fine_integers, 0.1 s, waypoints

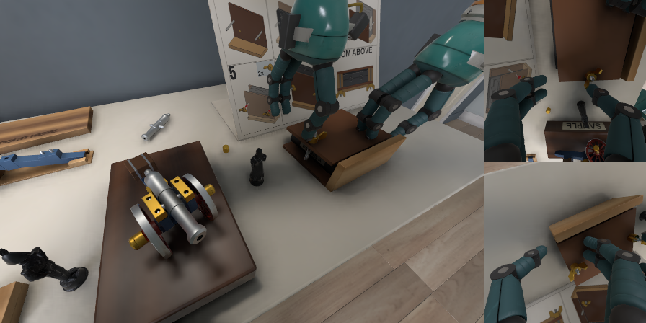R 490 -151 53, -12 27 -95, -42 86 30, 56, tips 0 -37 145, 12 36 146, -12 36 146. L 455 6 74, 1 0 -100, -80 -60 0, 61, tips 0 42 146, 12 -36 147, -12 -36 147. Base. Head 15 45. Camera 185 21 226, 68 18 -71, 26 -97 0
48991,-15106,5252,6801,-29710,-4577,5560,0,-3682,14506,1151,3588,14624,-1152,3589,14641,45459,594,7408,-28102,13968,-68,6079,0,4182,14590,1152,-3589,14699,-1151,-3624,14651,0,0,0,2630,7870

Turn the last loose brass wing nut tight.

48901,-15238,3748,6633,-29838,-3970,4107,0,-3708,14508,1151,3222,14748,-1152,3037,14659,47349,260,7291,-28024,13973,41,5470,0,3529,14489,1152,-3579,14706,-1151,-3707,14620,-25,28,8,2650,7854
